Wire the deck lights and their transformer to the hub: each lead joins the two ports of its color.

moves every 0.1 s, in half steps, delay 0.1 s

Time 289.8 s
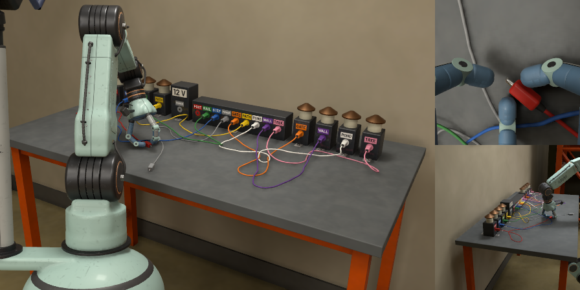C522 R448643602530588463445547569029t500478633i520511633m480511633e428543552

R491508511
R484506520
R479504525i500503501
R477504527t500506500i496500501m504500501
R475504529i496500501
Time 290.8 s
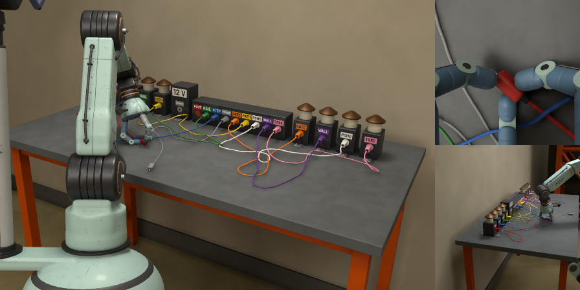C522 R442644610530588463445547569018t500481632i515508631m486508631e427546559

Ri496499498m502499499
Rt500505499i495498498m503499499
Rt500504499
R498496498498500498500t500502499i498499499m501500499
R498490496496500496500t500498500i502502500m497502500
R498492498t500494501i505504501m494504501
R494496505i506504501m494504502
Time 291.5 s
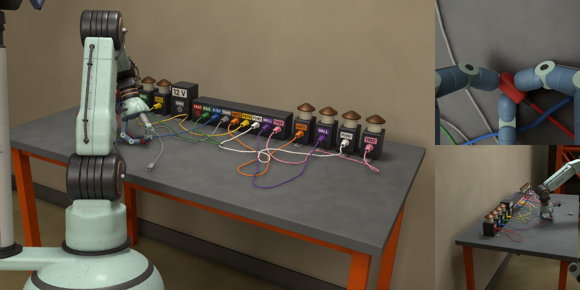C522 R442642609531587462445549568019t500482631i515508631m485509631e427546559

R489500513
R486502520m498501501
R482502522
R482500522
R491498509
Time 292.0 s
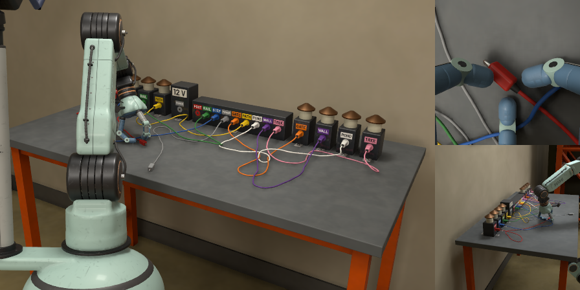C522 R438642614531587461445550568030t500477632i520512632m480512633e425549562

R502498496502500502500
R505498493
hold
hold
hold
